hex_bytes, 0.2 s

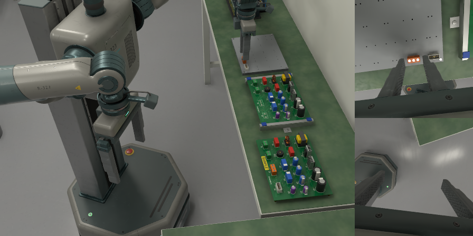R -177 772 684, 0 100 0, -37 0 -93, 128. L 194 987 1388, 0 100 0, 9 0 -100, 40. Base. Camera 1039, -5 69 72, 100 7 0

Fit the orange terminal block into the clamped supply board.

7FF8048018008008000008007F887E800800800AFF800800800
